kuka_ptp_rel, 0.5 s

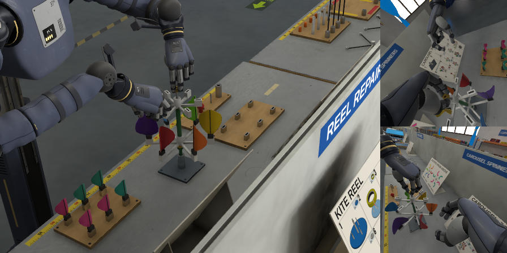R joints 54 58 -62 128 66 -55 49, 437 -99 329, -18 38 -91, 91 42 0, 32, tips 15 23 124, 24 71 125, 6 71 125, -10 40 66, -21 39 59. L joints 41 42 -45 124 61 -76 1, 441 92 304, 2 0 -100, -49 87 -1, 8, tips 15 -35 124, 24 -57 125, 6 -58 125, -10 -42 59, -22 -41 53. Torso joints 785. Base. Camera 983 -1290 1139, -29 78 -55, 95 31 -5

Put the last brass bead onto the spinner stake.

R: GRIP(32.1)
L: PTP_REL {A1 -2.54, A2 0.14, A3 -1.17, A4 -1.27, A5 -2.22, A6 2.82, A7 -1.54}
L: GRIP(0.0)
